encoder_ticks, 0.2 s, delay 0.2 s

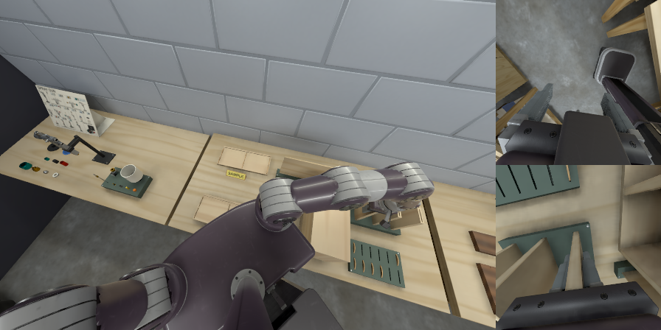R joints 118 73 6 65 7 34 -74, -166 -642 918, 5 -5 -100, 77 64 0, 19. L joints 81 9 33 119 0 18 -81, 102 462 1080, 0 0 -100, 1 -100 0, 94. Torso joints 875. Base. Head -34 60. Camera -8 -39 1734, 41 -28 -87, -57 -82 0
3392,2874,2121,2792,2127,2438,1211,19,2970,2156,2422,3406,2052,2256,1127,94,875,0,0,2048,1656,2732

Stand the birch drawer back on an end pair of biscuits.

3392,2816,2123,2832,2125,2455,1214,0,2969,2157,2421,3405,2051,2256,1127,94,875,0,0,2048,1656,2732
